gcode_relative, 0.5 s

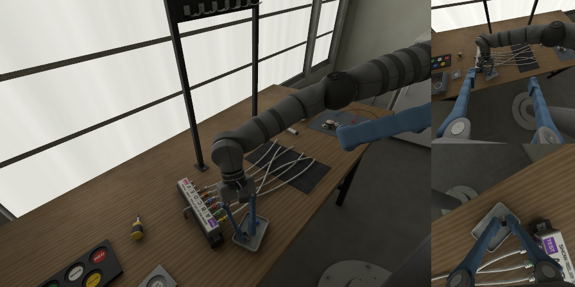R 607 98 28, -21 36 -91, 83 56 3, 18. L 404 139 413, 47 -53 -70, -82 -55 -13, 124. Camera 562 420 584, 24 -77 -59, -97 -22 -11

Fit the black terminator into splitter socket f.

T1 G91 G1 X-0.7 Y1.2 Z-5.9
